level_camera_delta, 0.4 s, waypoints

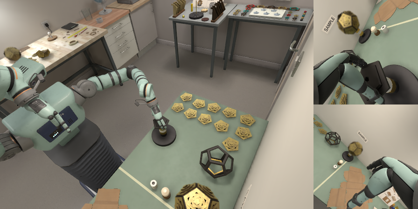R -406 427 354, 0 100 0, 80 0 -60, 61, tips 13 -11 103, 13 89 104, 5 37 62. L -108 782 584, 8 100 3, -44 1 90, 81, tips 13 11 103, 18 -81 105, 3 -88 105. Base. Camera 927, -12 73 68, 99 16 0

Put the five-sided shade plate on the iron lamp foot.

R500500500500500500501t500500500i501500500m500500500 L500505500500500499488t500491503i499509501m501502500 B500500500
